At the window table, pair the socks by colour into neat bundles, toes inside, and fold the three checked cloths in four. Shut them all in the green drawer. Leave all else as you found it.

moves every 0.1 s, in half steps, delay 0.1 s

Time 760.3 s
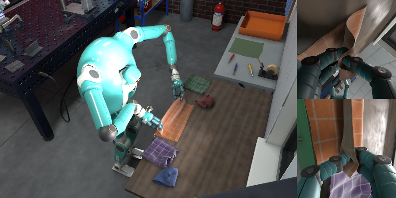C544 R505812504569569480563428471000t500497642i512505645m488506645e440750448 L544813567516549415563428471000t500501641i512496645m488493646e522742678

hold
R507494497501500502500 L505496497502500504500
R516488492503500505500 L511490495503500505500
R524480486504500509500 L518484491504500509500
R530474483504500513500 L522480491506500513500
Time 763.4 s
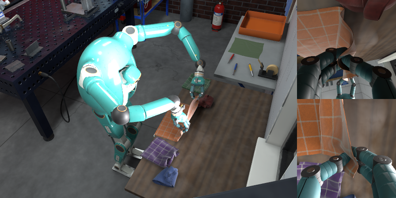C544 R539797488526596499588476459000t500498642i512505645m488506645e460724454 L569801555486569429588476460000t500501641i512495645m488494646e540721649

R475510512495500489500 L480508510496500491500
R469512515494500487500 L477508511494500487500
R465514515493500486500 L475508512493500486500
R466514516493500486500 L473508513493500486500
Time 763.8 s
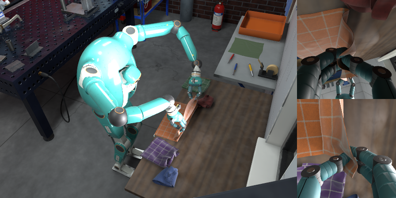C544 R534798490533594496586468460000t500498642i512505645m488506645e456724451 L565803557491567426586468460000t500501641i512495645m488494646e539721653

R468514516493500486500 L476508514493500486500
R468512516493500486500 L476508514493500486500
R465514515493500486500 L473510513493500486500
R465514515493500486500 L475510512493500486500
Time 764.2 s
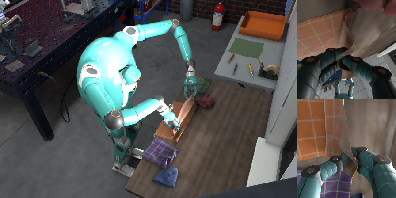C544 R527801493543590491582457462000t500498642i512505645m488506645e451727448 L559805560498564423582457462000t500501641i512495645m488494646e536723660

R468516516493500486500e487518495 L477512511491500486500
R471518514493500486500 L480514510491500486500
R475520512493500486500 L482516509493500486500
R473520513493500486500 L482514509493500486500
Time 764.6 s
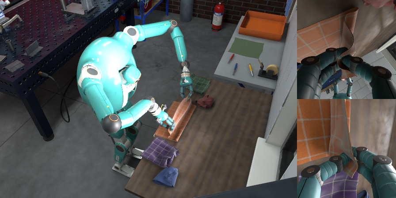C544 R520804496553584487576446465000t500498642i512505645m488506645e448732447 L554807562505559420577446465000t500501641i512495645m488494646e533728666

R473518513493500486500t500516490 L482514509493500486500
R473520513493500486500 L482514509493500486500
R475520512493500486500 L483516510493500486500
R475520512493500486500 L483516510493500486500
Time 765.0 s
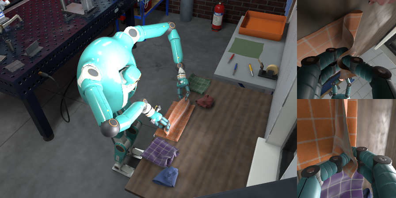C544 R515809499562577483570436468000t500498642i512505645m488506645e445740447 L551810563511555417570437468000t500501641i512496645m488493646e529735671

R478520510494500487500 L486512507494500487500
R482518509496500491500 L489510505496498491500
R485516505497500493500 L489510505497500493500
R485516505497500493500e495518504 L489510505497500493500
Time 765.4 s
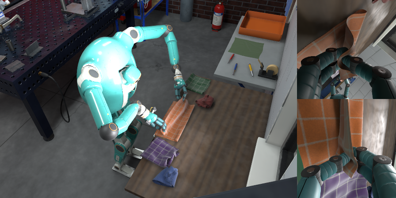C544 R510812501568570480564429470000t500498642i512505645m488506645e442747448 L547813565516550415564429470000t500500641i512496645m488493646e524742675

R485516505497500493500 L489510505495500494500
R486516507497500493500 L492510506494500492500
R489512505497500495500 L494508505497500493500
R493508503498500496500 L495506503
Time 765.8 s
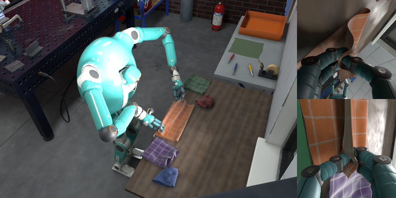C544 R507816503572566478560425472000t500498642i512505645m488506645e440752449 L545815566518546413560425472000t500500641i512495645m488493646e519748679

L498502501499498498500
hold
hold
hold
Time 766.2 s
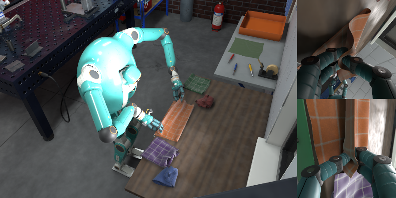C544 R506817503573564478559424473000t500498642i512505645m488506645e440754450 L544815566520545413559424473000t500500641i512495645m488493646e518750679

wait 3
R497500499499500498500 L496500502t500486492
R496500500t500510494i500490495m500490495 L495500503499500498500t500492495i500508495m500512494
R495502503499500498500t500499500i500500499m500499499 L494500505498500496500t500503501i500500499m500502498
R493502503498500496500t500490503i500506501m500505501 L491500504498500496500t500512504i500493502m500496501
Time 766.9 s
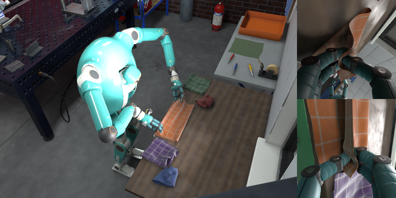C544 R506817503574564477558423473000t500497642i512505645m488506645e439754450 L544815567520545413558423474000t500501641i512495645m488493646e518750680

R493500503498500496500t500486503i500510501m500509501 L489500505498500496500t500516505i500489502m500492501
R493500503498500496500t500485503i500510501m500510502 L489498505498500496500t500517505i500490502m500492501
R489502505t500493501i500506501m500506501 L487500506t500508501i500494500m500495500
R486502507499500498500t500499500i500502500m500502500 L484502508499500498500t500502500i500499500
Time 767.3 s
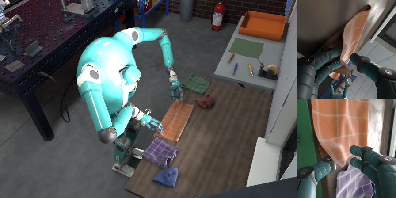C544 R504817504575561477556421474014t500483646i512515646m488515646e438756450 L542815568521544413556421474014t500517646i512485647m488486647e515752681

R486502507499500498500 L482502509t500498499
R486504507498500496500i500499500m500499500 L482502509498500496500
R484504508 L482502509
R484504508499500498500 L482502509499500498500
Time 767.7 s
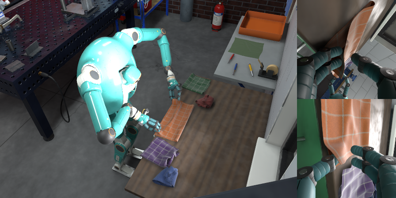C544 R501818505576560476555420475014t500484645i512515647m488515646e437758451 L538816570522543412555420475014t500516645i512485647m488485647e512753684

R486502507499500498500e499506503 L482502509
R486504507e499506503 L482502509499500498500
R485502505e496506502 L483502510
R483502506502500504500 L481506511499500498500
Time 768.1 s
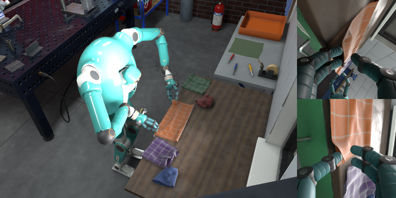C544 R497818507577559476554420475014t500484645i512515647m488515647e436760452 L534816572523542412554419475014t500516645i512485647m488485647e509754686

R483502506503500505500 L480506510499500498500
R485502505503500505500 L480506510498500496500
R485502505503500505500 L481506511
R486502507503500505500 L481506511
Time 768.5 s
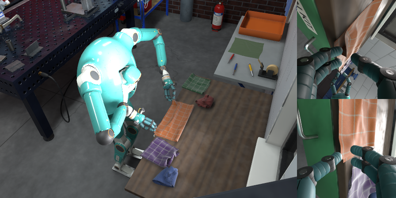C544 R494819508575562477557422474014t500484645i512515647m488515647e435761451 L529817574523541412552418476014t500516645i512485647m488485647e505756689

R484502508503500505500 L480506510499500498500
R486502507503500505500 L480506510
R488500503501500506500 L484504508499500498500
R490500503 L489504505
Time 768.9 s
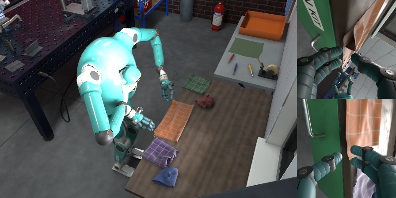C544 R490819510572566478560425472014t500484645i512515647m488515647e434761451 L525818576524540412551418476014t500516645i512485647m488485647e500758691

R495500503501500502500
hold
hold
R504496498501500502500i500501500m500501500 L499498503497498508500i500499500
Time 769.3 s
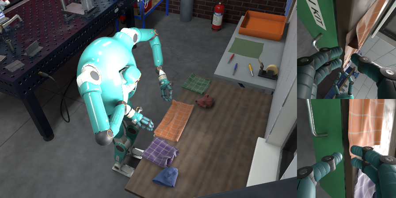C544 R489819510571567478561426472014t500484645i512515647m488515647e433761451 L524819577524540412551417476014t500516645i512485647m488485647e498758692

R507492497503500505500t500499500 L496496506496494515500t500501500m500499500
R512486497506502508500e516476492 L494496510495490522500
R513484496507502510500t500498500i500502500m500502500e518470491 L493494512492488528500t500502500i500499500
R513482494505502511500t500499500i500501500 L492492515491486531500i500499500m500499500
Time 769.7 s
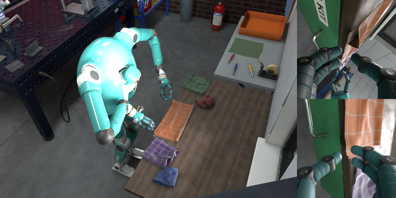C544 R491817509568571480564430469015t500483645i512516647m488515647e435758450 L523818578524540411563424482015t500517645i512484647m488484647e496758693

R513480494505502511500t500499500i500502500 L491492513491486533500i500498500m500499500
R513482494508502512500t500499500i500501500 L493494512493486532500t500501500m500499500
R513482494508500512500i500501500m500501500 L494494514492486530500t500501500m500498500
R513482496505500511500t500499500i500501500 L494492514492486530500t500501500i500499500
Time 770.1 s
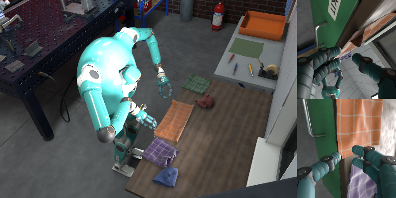C544 R494813508561577483569437465018t500482645i512517647m488517647e438752448 L522816581524540411580441495018t500518645i512483647m488483647e490758696

R516480497505502511500t500499500i500501500m500501500 L492492511491486533500t500502500i500499500
R519482498507500510500m500501500 L495494509491486533500t500501500i500499500m500499500
R522484500509498509500t500499500i500501500m500501500 L498496505491486531500t500502500i500498500m500499500
R523486502510498506500 L497496504492486530500t500501500m500499500
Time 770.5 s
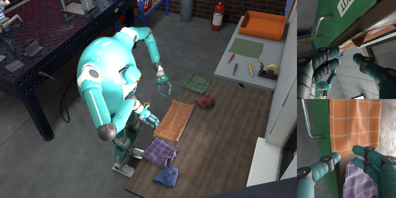C544 R497809508555582486574444462020t500481645i512518647m488518647e440746447 L520815584524540411592462508021t500520645i512482647m488482647e487757698

R524486504510498506500t500499500i500501500m500501500 L497494504493486532500t500501500m500498500
R524486504508498507500e515470499 L500494504491486533500t500501500i500499500
R524484504508498507500t500499500i500501500m500501500e515470499 L500494504491486531500i500499500
R524484504509498509500 L497496504492488530500t500501500i500499500m500499500
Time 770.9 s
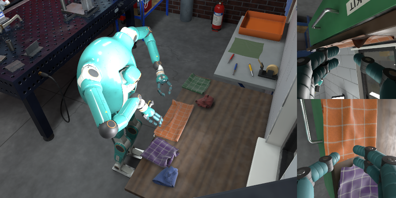C544 R503806509551586493577451460022t500480645i512519647m488519647e443740446 L520814584524539411597486520024t500521645i512480647m488480647e486756699

R524484504509498509500t500499500i500501500m500501500 L497496504493488532500t500502500i500498500m500499500
R525484501508498507500 L499494503491486533500m500499500
R523486502510498506500t500499500i500501500m500501500 L499494503491486533500i500498500m500498500
R524484504510498506500 L498496505491486533500t500501500
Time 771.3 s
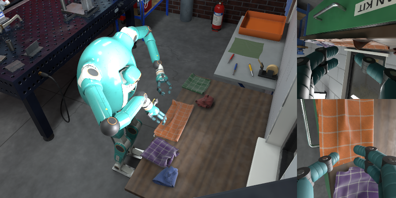C544 R508803510545589499581458458024t500479646i512520647m488520647e445735446 L519813585523539411595511530027t500523645i512479647m488479647e485755700

R524484504508498507500t500499500i500501500m500501500 L498496505492486530500t500501500
R524486504508496507500 L499496503492486530500i500499500m500499500
R525486506508498507500 L499494503492486530500t500502500i500499500m500499500
R528484513505498506500 L501494502491486533500i500499500m500499500
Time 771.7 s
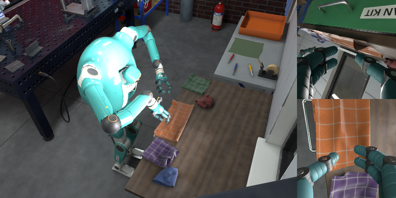C544 R513800511540591506584466457026t500478646i512521647m488521647e447732447 L519812586524539411585535538029t500524645i512477647m488477647e484755700

R531484523503498505500 L502492499491486533500t500502500i500498500m500498500
R533484526503500505500 L504492498493486532500
R533484526503500507500e542488522 L504494498492488530500t500501500i500498500m500498500
R533484526501500506500 L504494498491488531500t500501500
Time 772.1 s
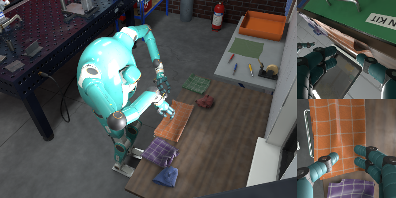C544 R520796516536593508585471457026t500478646i512521647m488521647e454730450 L520810586524540411570557544033t500526645i512476647m488476647e485753701

R533486526501500506500 L504492500491486533500t500502500i500498500m500498500
R533484526503498505500 L504490498493486532500t500501500
R533484526503498505500t500499500i500501500m500501500 L504492498493486532500t500502500
R533484526501500506500 L504494498491486531500t500501500
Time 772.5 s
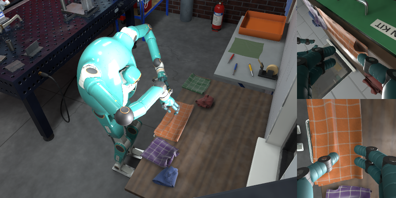C544 R527793521531594510587475457026t500478646i512521647m488521647e463728456 L520809586523540411549574546036t500527645i512474647m488474647e486752701

R533484526501500506500 L504494498491486531500t500502500i500499500m500499500
R533484526503500507500 L502494499493486532500t500501500
R533486526502500508500 L502492499492486530500t500501500i500498500m500498500
R537488535500500509500 L503492496491486527500t500501500
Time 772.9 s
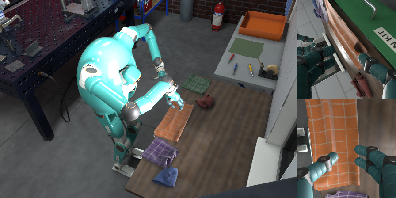C544 R534790527526596511588481457027t500477646i512522647m488522647e470727462 L521807585524540411524586545039t500529646i512473647m488473647e486751701

R542492546496500511500 L505494496491486522500t500502500i500498500m500498500
R548494554495502513500 L506492495493484517500
R550496558494502514500e557486590 L505492493493482512500i500498500m500498500
R551496560492502515500 L505492491491482513500
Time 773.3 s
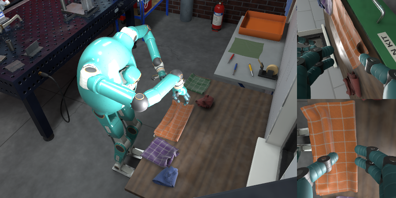C544 R543788538517598509589489457028t500477646i512522647m488522647e481726476 L522806584529538412505591541042t500530646i512471647m488471647e484754701

R551494560492502515500 L505492491491484513500t500501500
R549498561494502514500 L505494493493484512500
R549496556494502514500 L505492493492484511500t500501500i500499500m500499500
R540498547494502512500 L504494494494486510500t500501500
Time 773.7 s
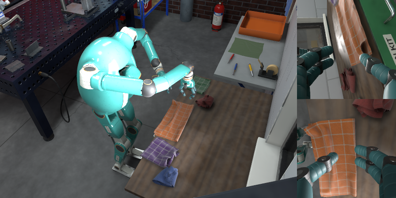C544 R554787551505600503590497456028t500477646i512522647m488522647e491724500 L524804582536535414492593535044t500531646i512470647m488470647e477761700

R530498534495502507500 L502496495495490507500
R518498518497502504500 L501496497497494504500
R507500505
hold
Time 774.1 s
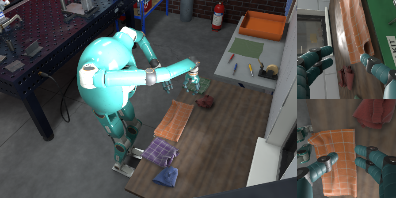C544 R559787558499600500589501455028t500477646i512522647m488522647e493723522 L524803582540534415485594531046t500532646i512469647m488469647e473766698

hold
hold
hold
R500506500 L500506500501500502500
R498526501501500502500e511536486 L496522500502500504500e501510497
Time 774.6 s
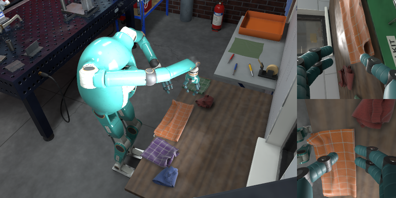C544 R559787557500600500589500455028t500477646i512522647m488522647e493723522 L524803582540534415485594531046t500532646i512469647m488469647e472766698

R498548501503500505500e524572466 L494540501502500504500e496522497
R498562501e530596457 L496554502e494536496
R502552499e526596461 L503552501500500500500e493542495
R502540499e519584471 L502542499e493540495
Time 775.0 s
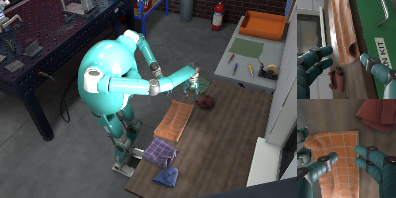C544 R558799558497600501589504455028t500477646i512522647m488522647e497737516 L523813582539537416483593532046t500532646i512469647m488469647e472770697

R500534500e518574478 L500536500499500498500e494538496
R502530499499500498500e515570486 L502534499498500496500e495538498
R502530499e514568491 L504532498e496538497
R502528499498500496500e511568495 L504528498498500496500e496538497
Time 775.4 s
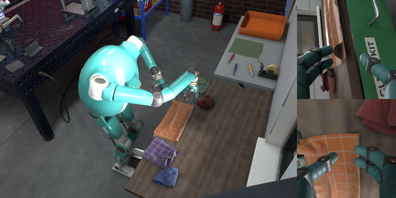C544 R558807558498600501589503455028t500477646i512522647m488522647e501755511 L523822582539536415484593532046t500532646i512469647m488469647e471779697

R504518498e509564500 L504524498e497536499
R502506499e508552507 L504512498499500498500e498526501
R502496499497500499500e504524509 Le498512501
L500498500499500498500
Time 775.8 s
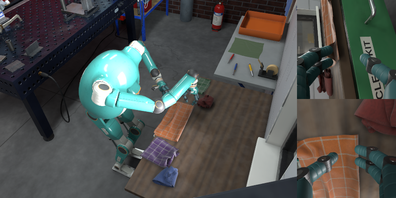C544 R559810557499600501589501455028t500477646i512522647m488522647e503768511 L524826582540535415485594531046t500532646i512469647m488469647e471786696

hold
hold
hold
hold
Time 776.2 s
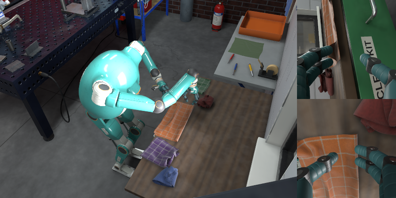C544 R559809557500600499589500455028t500477646i512522647m488522647e503769512 L524825582540534415486594531046t500532646i512469647m488469647e470786696

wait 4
R503506501 L500498500498502501500t500501500i500499500m500499500
R504512500 L499496498497504499500t500503500i500497500m500497500
R509520500502500499500 L501494497495506498500
R511524499 L501492497495506498500t500503500i500497500m500497500
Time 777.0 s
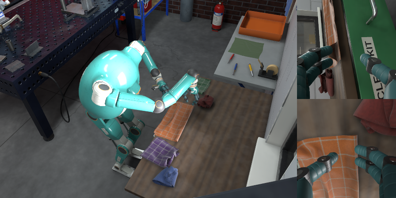C544 R559810557500600499589500455028t500477646i512522647m488522647e503769512 L524825581539533414486594530047t500533646i512468647m488469647e471785697

R513526498 L501492497495508498500t500503500i500497500m500497500
R513524498 L501492497495508498500t500503500i500497500m500497500
R508520498 L501494497495506498500
R504516500 L501494497
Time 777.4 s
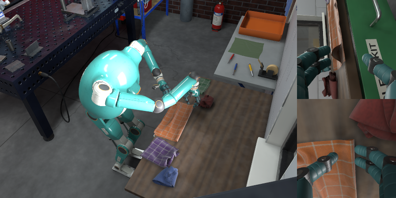C544 R562816557500600500589500455028t500477646i512522647m488522647e503770513 L524823581535529411489596527054t500536645i512465647m488465647e476783698

R500514500 L501496497
R498514501 L500496496t500501500i500499500m500499500
R500512500 L500496496
R500512500 L502498495
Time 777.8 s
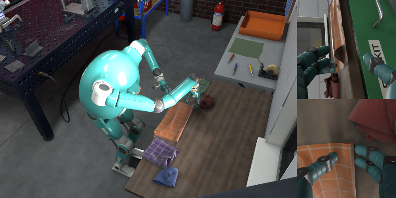C544 R562819557500600500589500455028t500477646i512522647m488522647e502771514 L524822580534528410490596526056t500537645i512464647m488464647e477783698

R500510500 L501498497
R500508500
L500500500
hold
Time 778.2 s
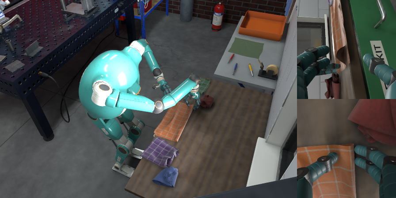C544 R562821557500600500589500455027t500477645i512522647m488522647e502772514 L524821579534527410490596526057t500538645i512464647m488464647e478783698

hold
R500502500
hold
R500502500498502496500
R500504500497502495500
R500504500497500493500
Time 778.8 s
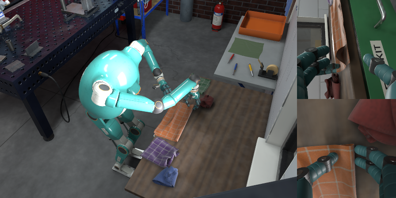C544 R562821557501600500589499455027t500477645i512522647m488522647e502772514 L525821579534528410490596526057t500538645i512464647m488464647e478783698

R500506500496500491500
R500506500496500491500
R500508500497500493500
Rt500499501
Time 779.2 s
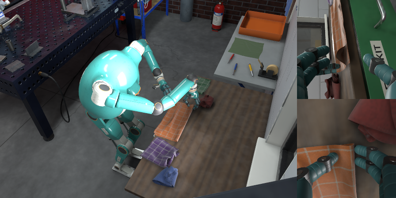C544 R562820557506600498589493455027t500477645i512522647m488522647e501774512 L524821579534528410490596526057t500538645i512464647m488464647e478783698

hold
hold
R502508499502500504500
R502506499504500509500t500498501
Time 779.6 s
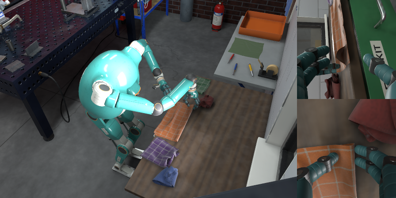C544 R562820557508600497589492455027t500478645i512522647m488522647e501774512 L524821579534528410490596526057t500538645i512464647m488464647e478783698

hold
hold
hold
R498504501t500501500i500497499m500497499
